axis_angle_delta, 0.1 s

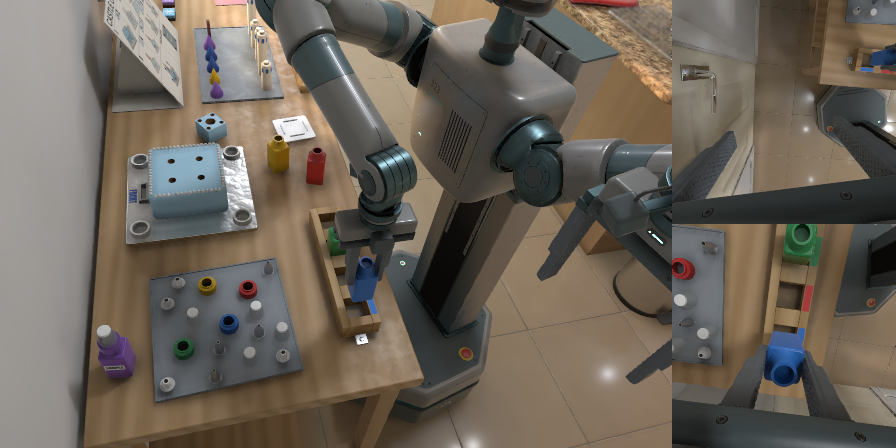R 417 202 1002, 0 0 -100, -97 22 0, 43. L 348 523 1304, 0 0 -100, 0 -100 0, 128. Base. Camera 768 632 1767, -35 -55 -75, -89 45 9

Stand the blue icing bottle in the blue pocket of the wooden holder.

right position: 0.0 0.0 -0.5; gripper: 3.8
left position: 0.0 0.0 0.0; rotation: 0.38 -0.93 -0.05 0.1
